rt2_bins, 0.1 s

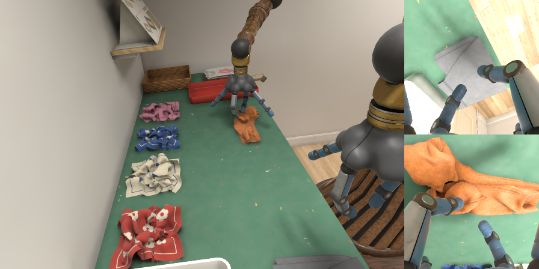R 595 -194 67, 6 8 -99, 58 81 10, 46, tips 0 -33 179, 146 0 158, 0 32 179, -144 0 159. L 502 555 238, 0 0 -100, -97 -24 0, 35, tips 0 27 179, 146 0 157, 0 -27 179, -146 0 158. Base. Camera 788 893 644, -1 -85 -52, -99 7 -10

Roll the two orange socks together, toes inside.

0 125 124 128 128 128 126 189 128 127 128 128 128 128 128 129 128 128 128 128 128 128 128 128 128 128 209 128 128 128 128 128 128 128 128 128 128 128 128 128 128 128
